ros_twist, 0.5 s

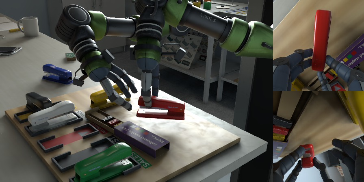R 450 -88 816, -53 37 -76, -65 -76 9, 54, tips 0 -36 146, 12 35 147, -12 35 146. L 429 -28 831, -5 -2 -100, 72 69 -6, 20, tips 0 20 144, 12 -18 146, -12 -17 147. Camera 873 525 1160, -54 -74 -40, -80 59 -1

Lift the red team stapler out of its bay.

right_twist: {linear: {x: 0.000, y: 0.000, z: 0.000}, angular: {x: 0.00, y: 0.00, z: 0.00}}
right_gripper: {position: 0.055}
right_thumb: {thumb_x: 0.000, thumb_y: 0.000, thumb_z: 0.000}
right_index: {index_x: 0.000, index_y: 0.000, index_z: 0.000}
right_middle: {middle_x: 0.000, middle_y: 0.000, middle_z: 0.000}
left_twist: {linear: {x: 0.003, y: 0.003, z: -0.001}, angular: {x: -0.01, y: 0.00, z: 0.02}}
left_gripper: {position: 0.005}
left_thumb: {thumb_x: 0.000, thumb_y: 0.000, thumb_z: 0.000}
left_index: {index_x: 0.000, index_y: 0.000, index_z: 0.000}
left_middle: {middle_x: 0.000, middle_y: 0.000, middle_z: 0.000}
